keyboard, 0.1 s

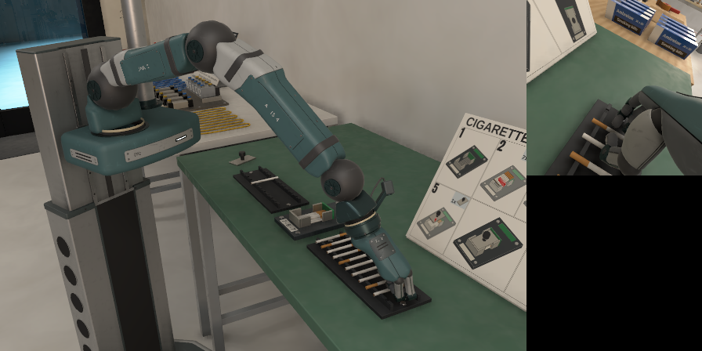R 213 575 795, 18 93 32, 39 23 -89, 4, tips 17 33 106, 18 61 108, 7 44 74. Base. Camera 590, -2 38 92, 100 6 0

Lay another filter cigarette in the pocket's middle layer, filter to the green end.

> x4 thumb 0 6 0 index 0 -5 0
